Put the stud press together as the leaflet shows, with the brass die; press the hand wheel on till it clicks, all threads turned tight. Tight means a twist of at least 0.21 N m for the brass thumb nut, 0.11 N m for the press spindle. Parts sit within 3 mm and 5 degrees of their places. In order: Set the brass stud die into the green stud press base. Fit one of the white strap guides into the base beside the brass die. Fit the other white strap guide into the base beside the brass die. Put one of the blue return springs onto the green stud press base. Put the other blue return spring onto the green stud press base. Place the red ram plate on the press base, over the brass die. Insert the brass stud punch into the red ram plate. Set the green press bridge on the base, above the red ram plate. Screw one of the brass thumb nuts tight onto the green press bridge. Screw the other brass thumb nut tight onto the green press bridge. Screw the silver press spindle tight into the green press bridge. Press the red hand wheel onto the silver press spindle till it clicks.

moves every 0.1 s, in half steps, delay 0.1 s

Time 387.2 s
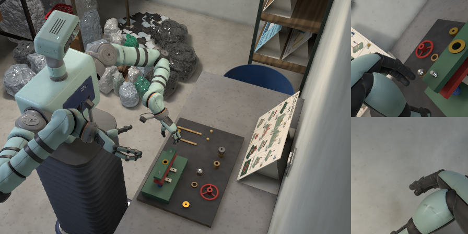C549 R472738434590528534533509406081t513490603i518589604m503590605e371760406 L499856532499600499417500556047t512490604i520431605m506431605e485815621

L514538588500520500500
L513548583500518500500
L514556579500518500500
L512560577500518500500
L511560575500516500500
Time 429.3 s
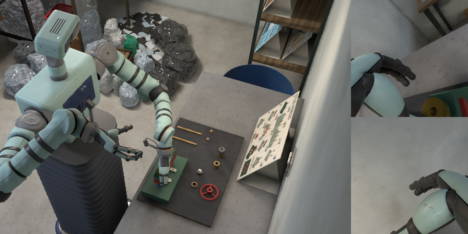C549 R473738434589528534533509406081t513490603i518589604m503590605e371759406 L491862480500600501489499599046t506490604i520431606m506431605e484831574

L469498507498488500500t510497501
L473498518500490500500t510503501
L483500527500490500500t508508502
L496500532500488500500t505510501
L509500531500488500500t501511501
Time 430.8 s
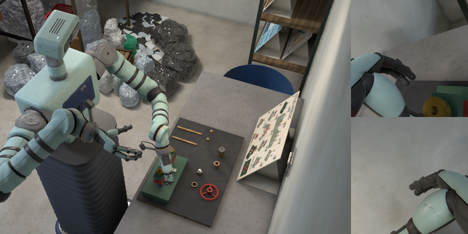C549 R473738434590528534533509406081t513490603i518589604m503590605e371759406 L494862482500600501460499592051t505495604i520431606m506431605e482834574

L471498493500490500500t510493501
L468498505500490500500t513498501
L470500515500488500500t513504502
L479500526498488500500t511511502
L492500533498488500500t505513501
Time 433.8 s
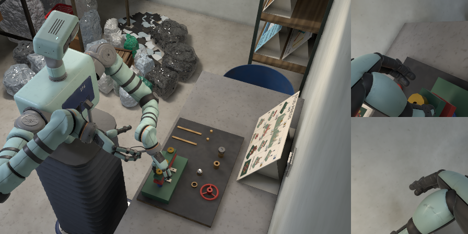C549 R472738434590528534533509406081t513490603i518589604m503590605e371759406 L490862487499600500426500568048t519492604i520431606m506431605e474842574

L526498504500492500500t494500500
L524498494500492500500t495497500
L518498486500492500500t497495500
L509496480500492500500t500492500
L500496475500490500500t503490501
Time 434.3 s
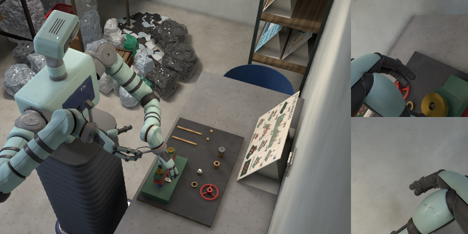C549 R472738434590528534533509406081t513490603i518589604m503590605e371759406 L496863487499600500421499562055t509499604i520431606m506431605e475841573

L489496477500490500500t507490501
L476496480498492500500t511491501e497498479
L468496488499492498500t515495501e499498487
L463498499500490500500t515502502e495504495
L468500515500490500500t513510502e493508504
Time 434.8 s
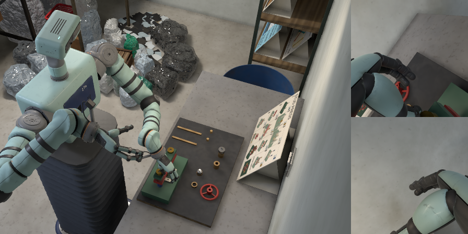C549 R473738434589529534533509406081t513490603i518589604m503590605e371760406 L495862483500600500417500556034t507478603i520431606m506431605e474840568

L477500527500490500500t508514502
L492500533500490500500t502515501
L506500534498492500500t499513500
L518498527500492500500t498508500
L525498516500492500500t496504500
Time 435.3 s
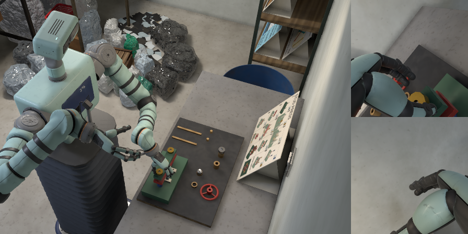C549 R472738434590528534533509406081t513490603i518589604m503590605e371760406 L491862489500600500412500547050t521494605i520431606m506431605e472843572

L524498504500492500500t495500500
L524498496500492500500t494495500
L520498486500492500500t494490500
L513498479500492498500t497487500
L504496474500490498500t503486500e501490469
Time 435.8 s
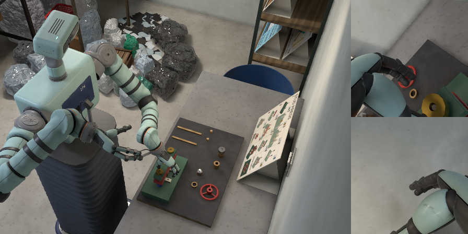C549 R472738434590528534533509406081t513490603i518589604m503590605e371760406 L497863489499600500409499541056t507500604i520431606m506431605e473841569

L490496473500490500500t508487501e501490471
L477496476498490500500t512490501e496494476
L466498486498490500500t515496501e492502484
L463498499500490500500t515504502e487508493
L468500515500492500500t510510502
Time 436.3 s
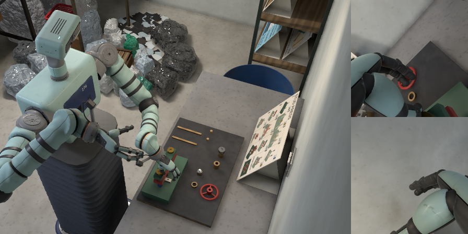C549 R473738434589528534533509406081t513490603i518589604m503590605e371760406 L495862484500600500406500533033t512477603i520431606m506431605e472841564

L477500525500492500500t506514502
L488500534500492500500t500518502
L502498533500492500500t497516501
L513500530500492500500t493518501
L519500525500492500500t488519501
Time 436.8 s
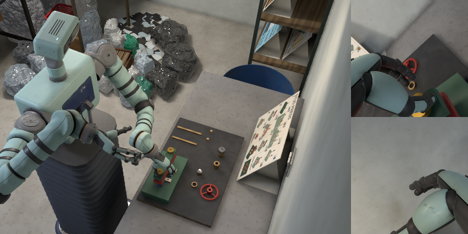C549 R472738433590528534533509406081t513490603i518589604m503590605e371759406 L492862489500600500403500525037t531481603i520431606m506431605e468844566

L522500520500494498500t483517501
L524498510500494498500t478513501
L522498501500494498500t475508501
L514498493500496500500t473500501
L505498487500496500500t473494502
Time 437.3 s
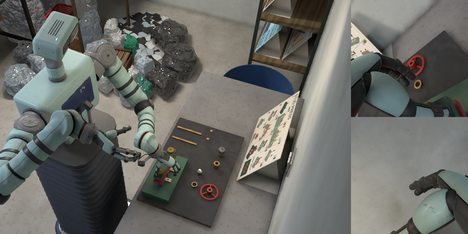C549 R472738433590528534533509406081t513490603i518589604m503590605e371759406 L497863489500600500401500516060t533504602i520431606m506431605e469843565

L497498489500496498500t474489501
L487498493500494498500t478486500
L480498499500494500500t477483498e485504486
L477500511500494500500t480484497
L480500522500494500500t483486497
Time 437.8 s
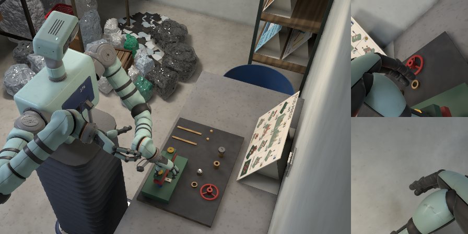C549 R472738433590528534533509406081t513490603i518589604m503590605e371759406 L494863485499600500400499508050t512494604i520431606m506431605e464844558

L486498532500494498500t484490497
L484498533500496498500
L477498527t481497497
L480496522t480499497
L489496512t493500498
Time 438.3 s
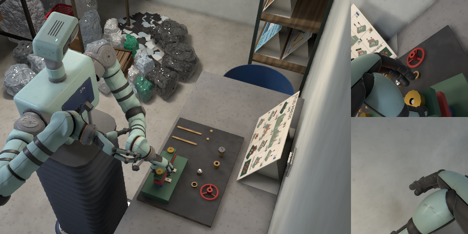C549 R472738433590528534533509406081t513490603i518589604m503590605e372759406 L489863489500600500400500503042t504486603i520431606m506431605e458848560

Lt510505502
Lt514506503
Lt514505503
hold
hold
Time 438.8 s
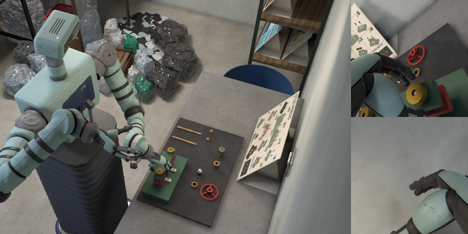C549 R472738433590528534533509406081t513490603i518589604m503590605e371760406 L488863490500600500400500504045t509489604i520431606m506431605e457848560

L499496506
L499496504
hold
hold
hold
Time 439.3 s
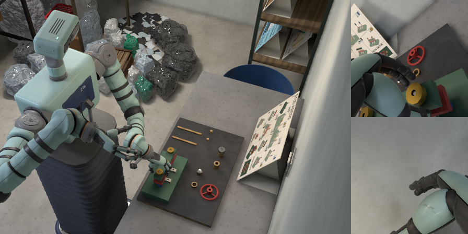C549 R472738434590528534533509406081t513490603i518589604m503590605e371759406 L488862490500600500400500504047t512490605i520431606m506431605e457848559

Lt501497500i500503500m500503500
Lt501495500i500505500m500505500
hold
Lt500495500i500505500m500505500
Lt500496500i500506500m500505500
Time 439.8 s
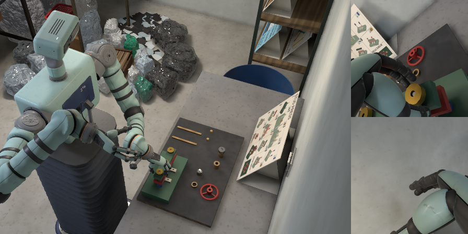C549 R472738434590528534533509406081t513490603i518589604m503590605e371759406 L488862490500600500400500504038t513486605i520435606m506436605e457848559

Lt500495500i500506500m500505500
Lt500495500i500506500m500505500
Lt500495500i500506500m500505500
Lt500495500i500506500m500505500
Lt500494500m500499500
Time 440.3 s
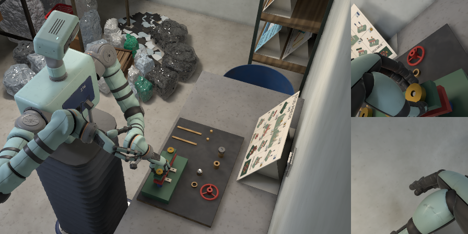C549 R472738434590528534533509406081t513490603i518589604m503590605e371759406 L488863490500600500400500504025t513480605i521443606m506442605e457848559

Lt500492498i499504499m500503499
Lt501485495i498507497m499507497
L499498504500506500500t501482494i498509497m499509497
L499498504500538500500t501486496i499508498m500507498e555484538
L499496504500572500500i499508498m500507498
L499496504500586502500t499484495i499509497m500508497
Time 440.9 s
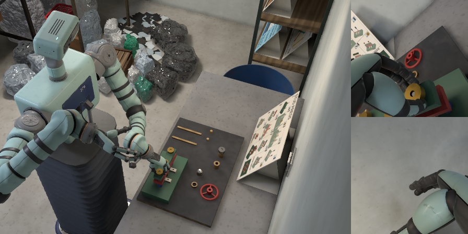C549 R472738433590528534533509406081t513490603i518589604m503590605e371760406 L487863490501600501403500523021t515478604i520444606m505444605e468845568

L500496502500590502500t496482494i498511496
L498496501500590502500t493481494i498512496
L498496501498584501500t491481494
L498494501498554501500t489481494
hold
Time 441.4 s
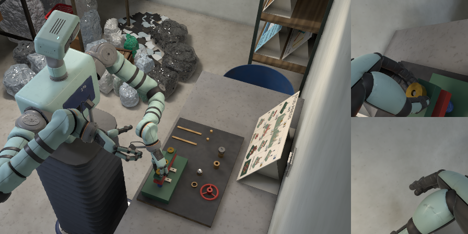C549 R472738434590528534533509406081t513490603i518589604m503590605e371760406 L487863490500600501447500585019t519477604i520445605m504445605e483833582

Lt490483494i499509497m501508497
hold
L503496505500508500500
L501496504500544500500t489482493
L501496504500574500500
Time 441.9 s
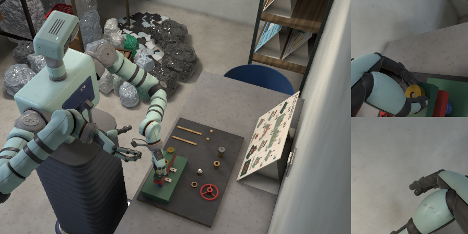C549 R472738434590528534533509406081t513490603i518589604m503590605e371760406 L487863489500600501456499590018t518476604i520446605m505444605e485831584

L503494505498556500500
hold
hold
Lt487484494i499506499
Lt495489496i500504499m500507497
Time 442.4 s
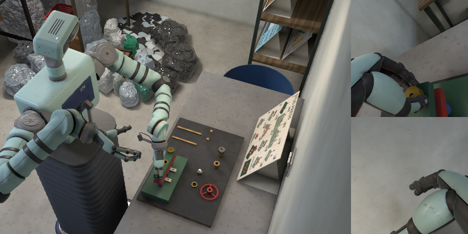C549 R471738434590528534533509406081t513490603i518589604m503590605e371760406 L486863489500600500486500599016t518475604i520449604m505444605e488828586

L511496507t497496499i500501500m500502499
L511496507500494500500t501501500i500499500m500499500
L509496506502458500500t499502500i499498500m500499500
L507498506502420500500t499502500i499498500m500499500
L505498505500404498500t499502500i499499500m500499500
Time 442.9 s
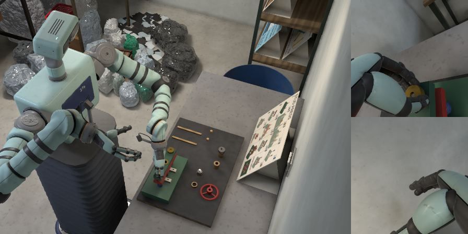C549 R472738434590528534533509406081t513490603i518589604m503590605e371760406 L487863490499600501465499594022t520477604i521444605m506441605e486831584

L501498504500400498500t498506500i500496499m500495500
L500498502500398498500t495510500i500491499m500492500
L498496501500406498500t494511500i499489499m500494500
L495496503501442496500t495507500i500493500
Lt498502500i500498501
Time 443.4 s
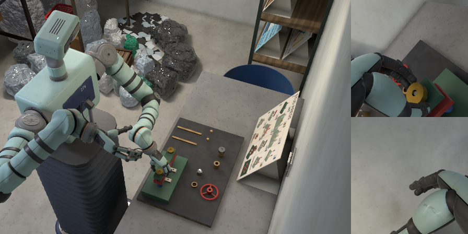C549 R472738434590528534533509406081t513490603i518589604m503590605e371760406 L488862490499600499405499532041t514488604i520434604m506434605e471843568

hold
L501498504500500500500
Lt500496500i500502500m500503500
Lt500494500i500505500m500505500
Li500505500
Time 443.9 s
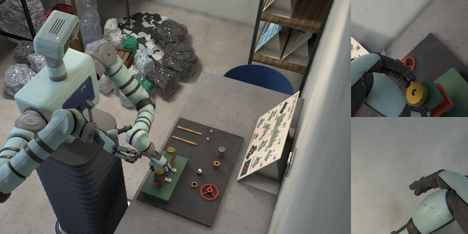C549 R472738434590528534533509406081t513490603i518589604m503590605e371759406 L488863490500600500404500528042t513488604i520434605m506434605e470843568

Lt500496500i500505500m500505500
Lt500496500i500505500m500505500
Li500505500m500505500
Lt500497500i500505500m500505500
Lt499497500i500505500m500505500
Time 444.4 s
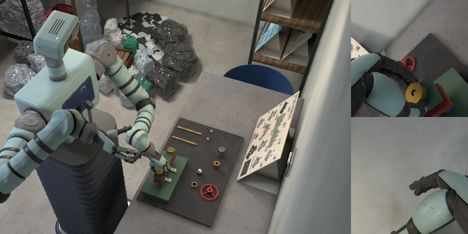C549 R472738434590528534533509406081t513490603i518589604m503590605e371760406 L488863490500600500404500528027t513481604i520441605m506442605e470843568

Lt499500500i500501500m500501500
Lt500492498i499504498m499504498
Lt501483495i499508497m499507496
Lt502477493i498511497m499510496
L499496504500506500500m500510496
L500496502500534500500i498511497m500511496
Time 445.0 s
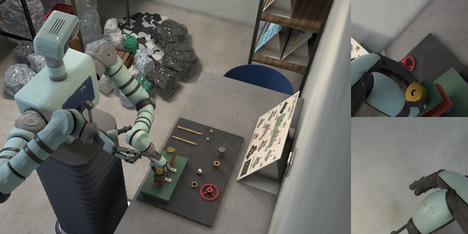C549 R472738434590528534533509406081t513490603i518589604m503590605e371759406 L488863490500600500405500530022t514478604i520444605m505444605e471843568

L500496502500562500500
L499496504500576500500m500510496
L498496501500580502500t499479493i499512496
L496496499498580501500
L494494499498574501500t495481494i500514496m500505498
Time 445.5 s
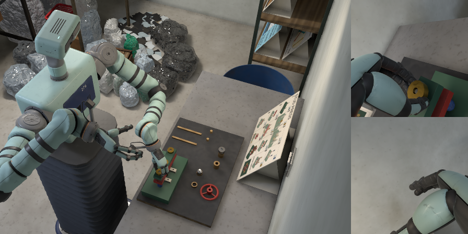C549 R473738434589529534533509406081t513490603i518589604m503590605e371760406 L489863491500600501439499579019t519477604i519443605m505449604e483834580

L492494498498546501500t492481494
hold
L490494498500506500500t489481493m501502499
hold
Lt488481493
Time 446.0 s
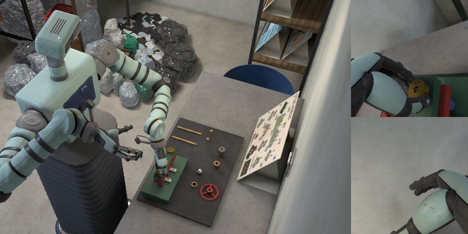C549 R473738434590528534533509406081t513490603i518589604m503590605e371759406 L489863491500600500462500593019t520477604i519442606m505450604e487829585

Lt495486496i500512497
Lt497495499i500504499m500501500
Lt501500500i500499500m500499500
Lt500501500
Lt500502500i500498500m500498500
Lt499502500i500498500m500497500
Lt498506500i500495500m500491500
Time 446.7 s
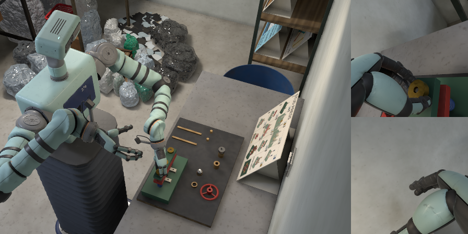C549 R473738434590528534533509406081t513490603i518589604m503590605e371759406 L489863491500600500463500593023t521479604i519439606m504448604e487828585

Lt495508500i500492499m501484500
Lt494507500i501495499m502483500
Lt494505501i501499500m501491501
Lt496502500m501498500
Lm500502500
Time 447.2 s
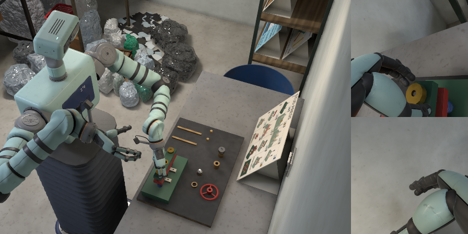C549 R472738434590528534533509406081t513490603i518589604m503590605e371760406 L487862490500600500464500593043t515488605i520433605m505431605e487829585

L501494504t499500500m500502500
L501478504500498500500
L508464510500494500500
L535470527500484500500
L563482544500474500500
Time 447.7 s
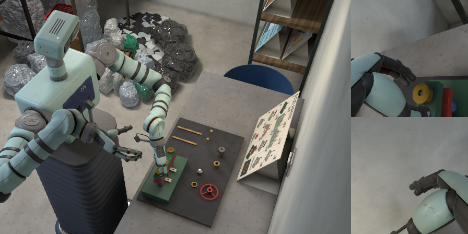C549 R472738434590528534533509406081t513490603i518589604m503590605e371760406 L489859491500600500461500592042t513488605i520434606m505433605e488827585

L581486557500466500500
L586490562500464500500
L586494562500464500500
L586496562500462500500
L584504560500462498500
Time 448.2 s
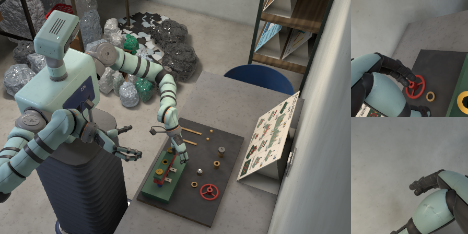C549 R472738434590528534533509406081t513490603i518589604m503590605e371760406 L510856505499600500435500576042t513488605i520434606m505433605e490822597

L583514557502462499500
L581522557502462499500
L581528557500464498500
L579536556500464498500
L577542556500462498500
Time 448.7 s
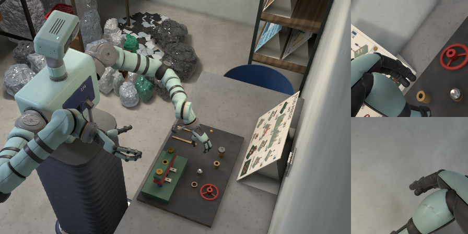C549 R472738434590528534533509406081t513490603i518589604m503590605e371760406 L534860521499600500413499548042t513488605i520434606m505433605e489821603

L577542554500462498500
L572540551500466498500
L558534541500472498500
L542524531500480498500
L521512515500488498500
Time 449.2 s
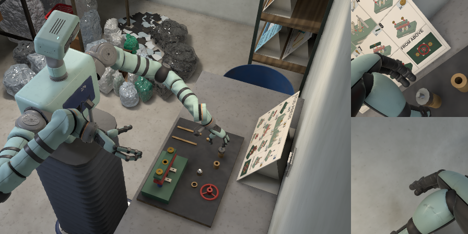C549 R472738434590528534533509406081t513490603i518589604m503590605e371759406 L556873536499600500401499516042t513488605i520434606m505433605e489823600

hold
hold
hold
L502510500
L508524500
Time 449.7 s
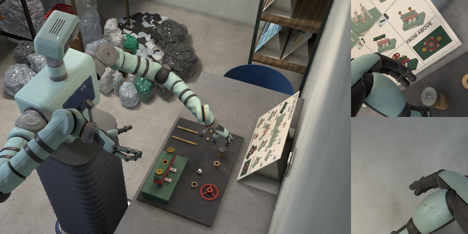C549 R472738434590528534533509406081t513490603i518589604m503590605e371759406 L558874537499600500401499512042t513488605i520434606m505433605e489824599

L508530500500502498500
L504530501
L501526502
L500522502
L500520502
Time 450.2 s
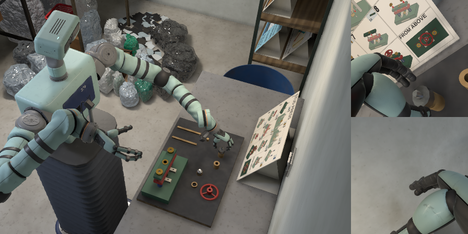C549 R472738434590528534533509406081t513490603i518589604m503590605e371759406 L560883537500600501401500513042t513488605i520434606m505433605e488826596

L498516501
L498508500
hold
hold
hold
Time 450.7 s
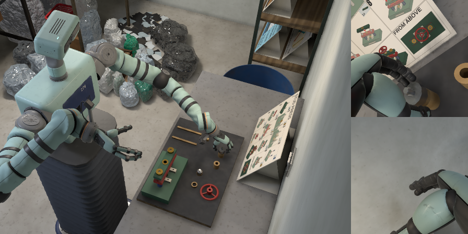C549 R472738434590528534533509406081t513490603i518589604m503590605e371759406 L560886537500600501401500513042t513488605i520434606m505433605e487827594

Lt500495500i500505500m500504500
hold
Li500506500m500504500
Lt499496500i500506500m500504501
Lt499496500i500506500m500504501
Lt500496500i500506500m500505500
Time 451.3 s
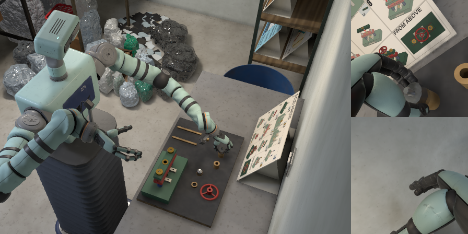C549 R472738434590528534533509406081t513490603i518589604m503590605e371759406 L560886537500600501401500513030t513483605i520441606m505438605e487827595

Lt500501500i500501500m500506500
Lt500501500m500506500
Lt500494499i499504499m500502499
Lt501486497i499507498m500503498
Lt501485497i499508498m500504498
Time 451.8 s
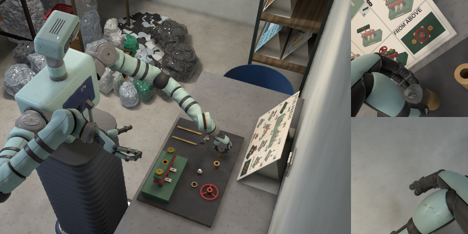C549 R472738434590528534533509406081t513490603i518589604m503590605e371759406 L560886537500600501401500513028t513483605i520443606m505443606e487827595

Lm500505498
L498486501
L498466501t501487497i499508498m500506498
L494450501t501486497
L486442497500502500500e510480519
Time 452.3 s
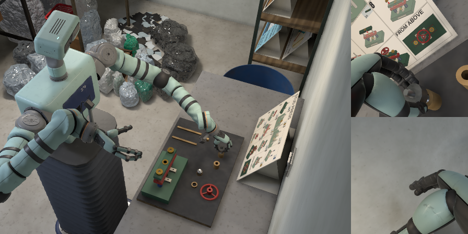C549 R472738434590528534533509406081t513490603i518589604m503590605e371759406 L559882537500600501401500513026t512481604i520444606m506442605e488826597

L470438487500508500500t502484496i499509498m500507498
L450434477500514500500t502483495m499507497
L435430470500516502500t502482495
L428428466500518502500i498510497m499508497
L428428466500518500500t502483496
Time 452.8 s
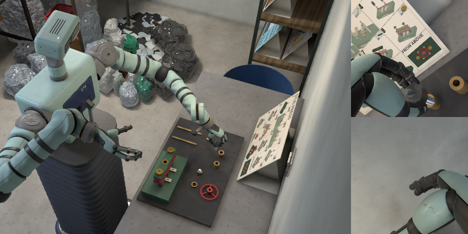C549 R472738434590528534533509406081t513490603i518589604m503590605e371760406 L549867532501600500402500522025t512481604i521444606m505442605e489823602

L427430464500520502500
L423436461500520502500
L419444460500520502500
L413458458501520502500
L408470457502520500500
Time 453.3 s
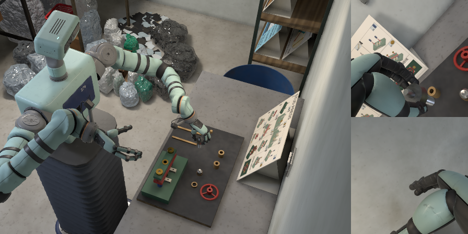C549 R472738434590528534533509406081t513490603i518589604m503590605e371760406 L529849521501600500408501539025t512481604i520444606m505442605e490820603

L404484454500520502500
L404496454500520502500
L406502454500518502500
L411506458500516502500
L432512467500514500500
